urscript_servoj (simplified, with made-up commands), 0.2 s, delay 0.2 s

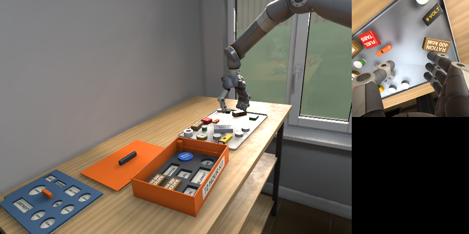R joints 21 59 -3 67 -12 64 82, 706 -258 81, 1 3 -100, -56 -83 -3, 81, tips 0 -53 176, 30 50 178, 0 51 178, -30 50 178. Torso joints 861. Base. Camera 260 825 484, 57 -74 -35, -81 -58 -9
servoj([0.3618, 1.0258, -0.0525, 1.1641, -0.2106, 1.1137, 1.4255])
rq_move(120)
set_thumb([0.000, -0.053, 0.176])
set_index([0.030, 0.050, 0.178])
set_middle([0.000, 0.051, 0.178])
set_ring([-0.030, 0.050, 0.178])
set_torso([0.861])
set_base([0.000, 0.000, 0.0000])

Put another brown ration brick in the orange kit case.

servoj([0.4501, 1.1456, -0.0681, 0.9589, -0.2550, 1.2203, 1.4034])
rq_move(122)
set_middle([0.000, 0.050, 0.178])
set_ring([-0.030, 0.051, 0.178])
